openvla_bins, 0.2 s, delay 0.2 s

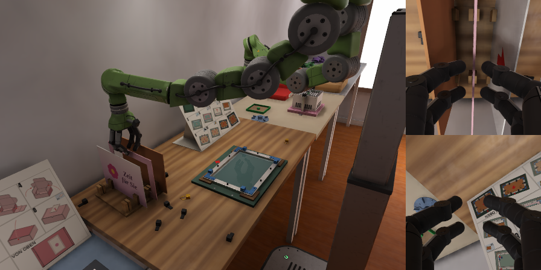R 235 -228 1421, 0 81 58, -95 19 -27, 24, tips 18 -20 147, 18 20 147, -18 20 146, -18 -20 146. L -279 50 991, 5 89 45, -62 38 -68, 18, tips 18 17 147, 18 -17 146, -18 -17 146, -18 17 146. Base. Camera 668, -3 -90 -44

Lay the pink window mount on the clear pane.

128 128 128 128 128 128 49 128 128 128 128 128 128 128 128 128 128 128 128 128 130 129 128 128 128 8 128 125 128 128 130 128 128 131 128 128 125 128 128 128 128
